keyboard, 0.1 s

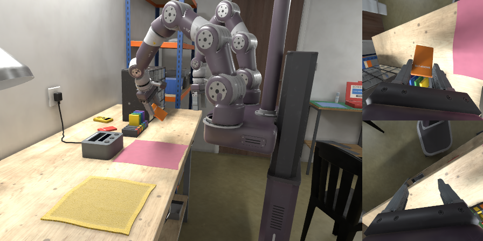R 111 281 1288, 8 100 -5, -53 0 -85, 76. L -114 260 1134, 27 84 48, -40 55 -73, 51. Base. Camera 562, 1 27 96, 100 -4 0

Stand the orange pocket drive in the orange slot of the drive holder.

L> a12 r3 s1 i2 e5 j4 x10
